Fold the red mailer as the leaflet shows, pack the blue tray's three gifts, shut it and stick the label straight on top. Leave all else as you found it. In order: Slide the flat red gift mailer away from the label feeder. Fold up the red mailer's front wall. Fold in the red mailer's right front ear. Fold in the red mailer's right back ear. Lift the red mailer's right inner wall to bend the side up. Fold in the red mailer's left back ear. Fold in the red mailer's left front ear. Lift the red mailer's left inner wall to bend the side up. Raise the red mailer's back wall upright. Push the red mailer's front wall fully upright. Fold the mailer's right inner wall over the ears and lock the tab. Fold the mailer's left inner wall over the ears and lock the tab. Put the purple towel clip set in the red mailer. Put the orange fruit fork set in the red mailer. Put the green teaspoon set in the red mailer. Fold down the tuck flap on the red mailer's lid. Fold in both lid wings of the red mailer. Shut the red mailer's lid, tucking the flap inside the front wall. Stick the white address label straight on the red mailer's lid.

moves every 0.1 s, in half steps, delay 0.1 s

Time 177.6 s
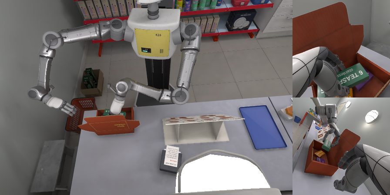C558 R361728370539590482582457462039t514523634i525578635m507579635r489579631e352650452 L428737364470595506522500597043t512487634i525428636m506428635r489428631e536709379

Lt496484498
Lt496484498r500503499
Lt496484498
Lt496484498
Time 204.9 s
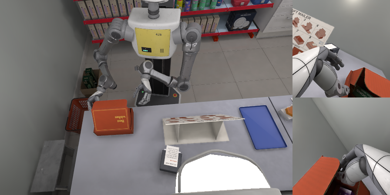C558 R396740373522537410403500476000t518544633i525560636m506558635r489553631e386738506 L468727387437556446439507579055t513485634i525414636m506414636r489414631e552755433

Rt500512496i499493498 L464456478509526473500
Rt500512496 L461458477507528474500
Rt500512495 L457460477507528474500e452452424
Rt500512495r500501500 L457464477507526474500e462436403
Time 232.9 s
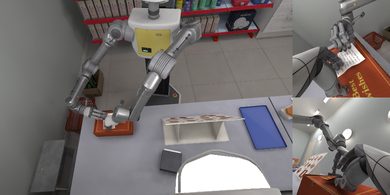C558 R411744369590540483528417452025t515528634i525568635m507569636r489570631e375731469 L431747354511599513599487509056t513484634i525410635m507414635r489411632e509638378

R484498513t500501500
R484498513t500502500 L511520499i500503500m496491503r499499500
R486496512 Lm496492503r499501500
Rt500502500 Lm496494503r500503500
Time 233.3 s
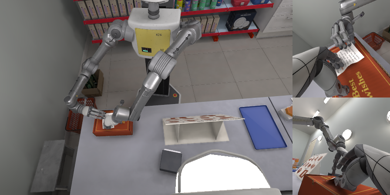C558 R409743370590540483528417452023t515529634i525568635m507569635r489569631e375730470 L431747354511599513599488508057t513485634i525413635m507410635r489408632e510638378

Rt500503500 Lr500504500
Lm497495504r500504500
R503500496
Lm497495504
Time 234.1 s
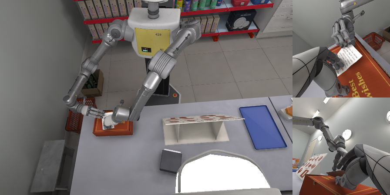C558 R408743371590540484528417452020t516532634i525568635m507569635r489569631e374730470 L431746354511599512599488508056t513485634i525414635m506412636r489413632e510638378

hold
hold
Lm497498503
Rt500499500i500499500r500499500
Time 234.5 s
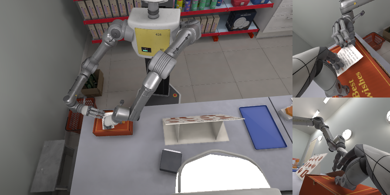C558 R408743371590540484528417452020t516532634i525568635m507569635r489569631e374730470 L431746354511599512599488508056t513485634i525414635m507412636r489413632e510638378

R505502497t500503500i500496500m500497500r500496500 Lm497499502
R508504494i500495500m500496500r500495500
R511504490i500495500m500496500r500495500
R511504490t500503500i500495500m500496500r500495500 Lm497500503
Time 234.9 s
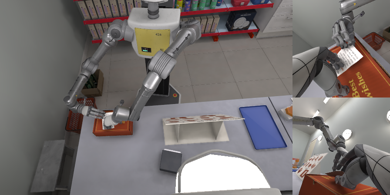C558 R409744370590540484528417452015t516534634i525564635m507566635r489565631e374730470 L431747354511599512599488508056t513485634i525414635m507412635r489413632e510638378

R510504493t500503500i500495500m500496500r500495500 Lm497500503
Ri500495500m500496501r500495500
R505500502501504502500t500503501i500494500m500495501r500495500 Lm497501503
R507498505501510502500t500503501m500495500r500495500
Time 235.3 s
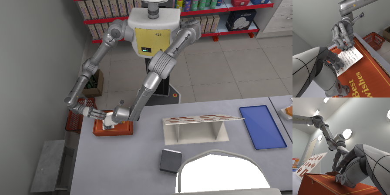C558 R410744369590540483528417452006t516537634i525559636m507561636r489559631e375731468 L431747354511599512599488508055t513485634i525414635m507412635r489413632e510638378

R510498506500512500500t501504500m500494499
R513498507499514498500t501506500
R513500507500514500500t501506500 Lm498501502
R510500506500512500500t501506500m499500500
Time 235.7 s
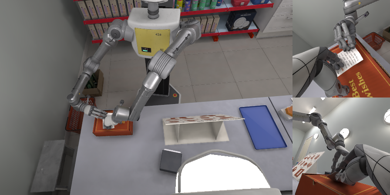C558 R412744370588540475524417450000t517540635i526556636m507556636r489555631e376732475 L431747354511599512599488508055t513485634i525414635m506413635r489413632e510638378

R507500505500508500500t501505498i499495498m500498499r500496500 Lm498501502
Rt501508496i498492497m500496498
Rt501512495i497491496m500494497r500497499
Rt501513495i498493497m500496498r500497498
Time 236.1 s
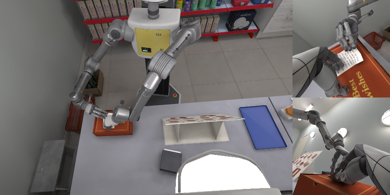C558 R412744371587540471521417448000t517540635i525555635m507556635r488554632e376733479 L431747353511599512599488509054t513485634i525414635m506415635r489413632e510638378

Rt501514496 Lm499498503
R506500504500504500500t501513496 L510514502m499497503
R510500506500510500500t501512496r500498499e499500521 L508510503
R510500506500510500500t501512496i498493498e499498521 L508508503
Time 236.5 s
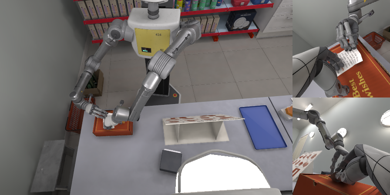C558 R413744371586540469520417448000t517542635i525555635m507555635r488553631e377734480 L431747353512599513599487509054t513485634i525414635m506416635r489413632e510638378

Rt501512496e501500506 Lm499496503
R504500503t501511496 Lm499496503
Rt500511496 Lm499496503
Rt500510497 Lm499495502
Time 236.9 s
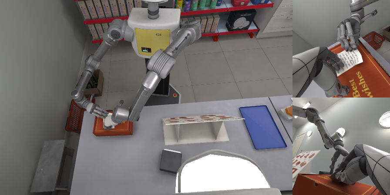C558 R413744371585540466518417448000t517542634i525555636m507555635r488554631e376733483 L431746353512598513599487509054t513485634i525414635m506415636r489413632e509637379

R504498503t500505499i500497499m500499500r500499500
Rt500501500i500501500m500501500r500501500 Lm500495502
R504496503t500499500 Lm500495502
R504496503i500501500m500501500 Lm500494502
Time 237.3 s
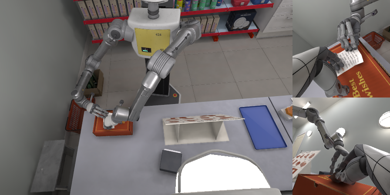C558 R414744371585540466518417448000t517541635i525555636m507556635r488555632e376733483 L431746353512598513599486509054t513485634i525414635m506415636r489413632e509637379

R504494503t500499500i500501500m500501500r500501500 Lm500494501
Rt500498500i500503500m500502500r500502500
R502494504t499494500i500507500m500507500r500505499
Rt498490499i500512500m500510500r500512500 Lm499494502
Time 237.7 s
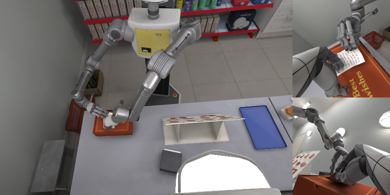C558 R414743371585540466518417448002t517540635i525557636m507558635r488557632e376733484 L431747353512598513599486509054t513485634i525414635m507414635r489413632e509637379

R501496506t498488499m500510500r500512500
R499498512t498489499
R497498517t499493499
R497498517t500501500
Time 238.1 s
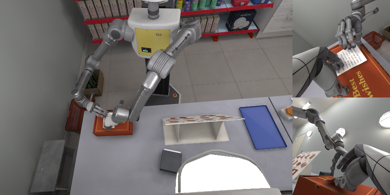C558 R414743373585540466518417448025t515527634i525568636m507568635r488569631e376733485 L431747353513598513599486509054t513485634i525414635m506414635r489413632e509637379

R498500514t501506500
R498500514t501506501m499500500
R497498513 Lm499494502
R499498512
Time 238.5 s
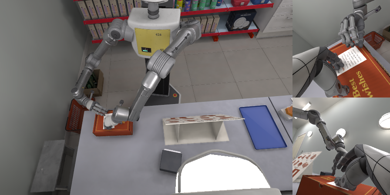C558 R413743376585540466518417448021t515531634i525569636m507569635r488569631e376733488 L431747353513598513599486509054t513485634i525414635m506414635r489413632e509637379

R500500509t500501500 Lm499493503
hold
Lm500493503
hold
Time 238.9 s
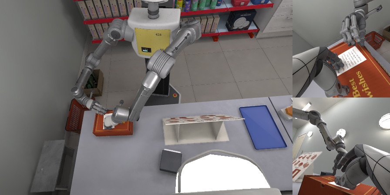C558 R413743377585540466518417448020t516532634i525569636m506569635r488569631e376733489 L431746353513598513599486509054t513485634i525414635m506414635r489413632e509637379

hold
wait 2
R502500499
hold
hold
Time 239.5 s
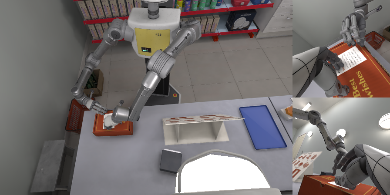C558 R413743377585540466518417448020t516532634i525569636m506569635r488569631e376733489 L431746353512598513599486509054t513485634i525414635m507414635r489413632e509637379

R486484516501500506500 L505510502501504497500e495518498
R467472533502500513500 L504510498501510497500e495524498
R458466542501500515500 L504510498501512497500m499492502e492528497
R464470539499500512500 L502510499501510497500m499491502e491524500
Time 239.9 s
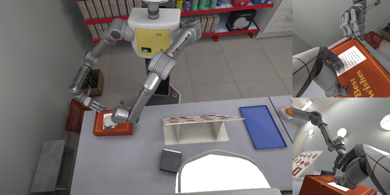C558 R408740381583545466523418447020t516532634i525569636m506569635r488569631e373729493 L431747353513598512599486505054t513485634i525414635m507415635r489413632e509639378

R478478523499498507500 L504510498501506497500e489520501
R493492508 Lm499490502e490514503
hold
R502500499500500500500 Lm499489503
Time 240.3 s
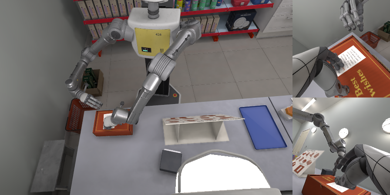C558 R404737386581549467527419447020t516532634i525569636m506569635r488569631e369724497 L431747352513598511599486501054t513485634i525414635m507415635r489413632e510641378

R503498501 L503506501m499489503
R503498501 L503496501e494506501
L503484501e502498499
L503478505e503490501
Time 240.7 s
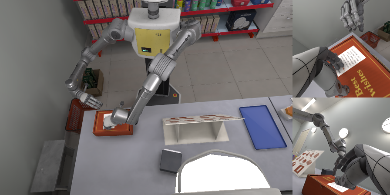C558 R404737385581549467527419447020t516532634i525569636m506569635r488569631e369724497 L431746352514598511599486501056t513485634i525414635m506410637r489413632e510640377

L499474516m500499500e501488502
L487482549502496499500m501507498e496486506
L476490580502490499500m501508498e488484511
L471500589500490500500m500507498e477486516
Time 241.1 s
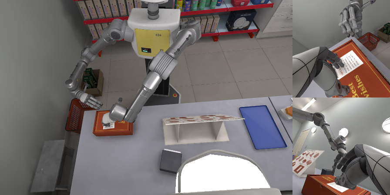C558 R404737385581549467527419447020t516532634i525569636m506569635r488569631e369724498 L429742359514598513599485503057t513485634i525414635m506409636r489413632e511637377

L475508578500492500500m500503499e473492518
L486522548
L500534518500498500500
L511528503
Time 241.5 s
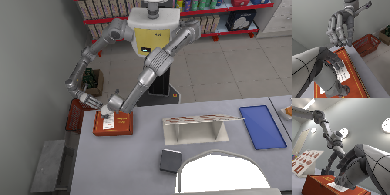C558 R403737386581549467527419447020t516532634i525569636m506569635r488569631e369724498 L424746372514598513598485508055t513485634i525414635m506414635r489413632e507635380

L515512499
L516508501
L512504501m499501501
L508484503m499501502
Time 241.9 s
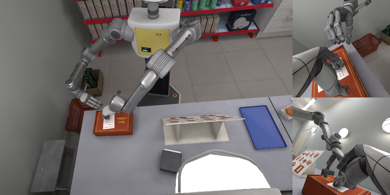C558 R404737385581549467527419447020t516532634i525569636m506569635r488569631e369724498 L426747372513598512599486508055t513485634i525414635m507412634r489413631e508637379

L507460501m499502502
L514446497498498501500
L527450495496496505500m500500499
L554452483491490509500
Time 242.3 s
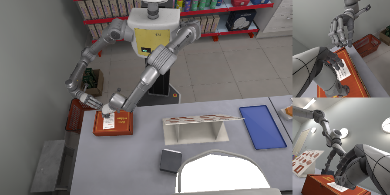C558 R404737385581549467527419447020t516532634i525569636m506569635r488569631e369724497 L428740371513598512599486509054t513485634i525414635m506414636r489413631e510631380

L578452473486486512500
L591450471485484514500
L587454473485486514500
L555470485491492509500
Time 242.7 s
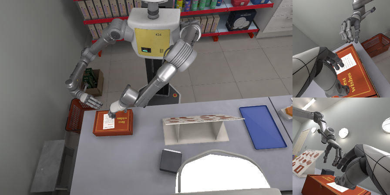C558 R404737385581549467527419447020t516532634i525569636m506569635r488569631e369724498 L443730365502600503598497520055t513485634i525414635m506414635r489413631e529621375

L521488496496498502500
hold
hold
R482476518t500499500i500502500m500501500r501502500e504504512
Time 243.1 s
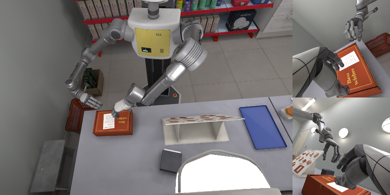C558 R403737385581549467527419447020t516532634i525569636m506569635r488569631e369724498 L447727364500600499598500522055t513485634i525414635m506414635r489413631e537619373

R466454535t499495500i500505500m500505500r501505500e499496525
R456444545t499492500i500508500m500508500r500508500e496488531
R458448542t499492500i500508500m500508500r500508500e502494521
R473466525e506504508 L501500502
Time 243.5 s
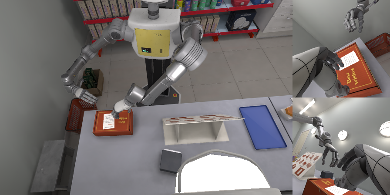C558 R396728392580549466527420447032t515527634i525575636m506575635r489575631e369723503 L447727364500600500598500522055t513485634i525414635m506414635r489413631e537619373

Re504506498
Rm500501500
Rt500499500
hold
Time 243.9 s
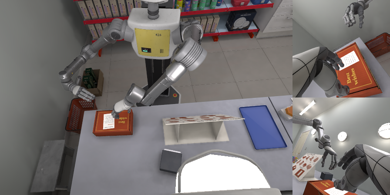C558 R393726394581549467527420447039t514523634i525578636m506578635r489579631e369723504 L447728363500600500598500522055t513485634i525414635m506414635r489413631e537619373

hold
R502498504
hold
hold
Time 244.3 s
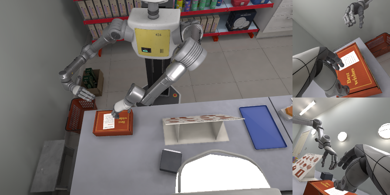C558 R393726394581549467527419447039t514523634i525578636m506579635r489579631e370723504 L447727364500600500598500522055t513485634i525414635m506414635r489413631e537619373

hold
hold
hold
hold
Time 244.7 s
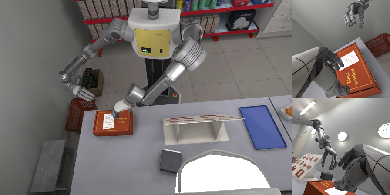C558 R393726394581549467527419447039t514523634i525578636m506579635r489579631e370723504 L447728364500600500598500522055t513485634i525414635m506414635r489413631e537619373

hold
hold
hold
hold
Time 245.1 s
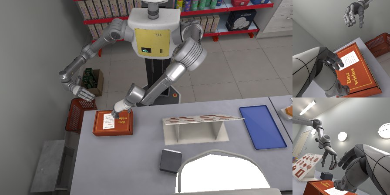C558 R393726394581549467527419447039t514523634i525578636m506579635r489579631e370723504 L447728364500600500598500522055t513485634i525414635m506414635r489413631e537619373

done
